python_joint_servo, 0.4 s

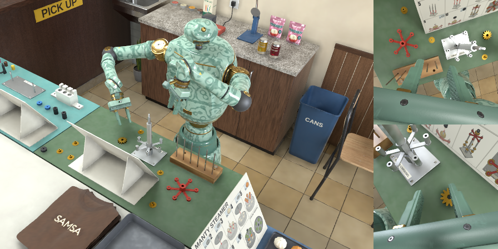R joints 66 67 -68 121 98 -53 1, 482 -187 119, 34 60 -72, 87 -49 0, 44. L joints 113 31 -66 93 147 -137 86, 518 135 377, 21 -13 -97, -50 -87 1, 42. Torso joints 279. Base. Camera 1607 845 1356, -67 -39 -63, -54 84 6
right.servo_j([1.151, 1.170, -1.180, 2.104, 1.704, -0.930, 0.016])
right.gripper.move(0.044)
left.servo_j([1.966, 0.546, -1.154, 1.622, 2.566, -2.391, 1.503])
left.gripper.move(0.042)
torso.move(0.279)
base.move(0.000, 0.000, 0.000)

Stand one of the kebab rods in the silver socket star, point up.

right.servo_j([1.208, 1.079, -1.209, 2.200, 1.574, -1.032, 0.293])
right.gripper.move(0.036)
left.servo_j([2.024, 0.826, -1.198, 1.757, 2.682, -2.390, 1.390])
torso.move(0.280)
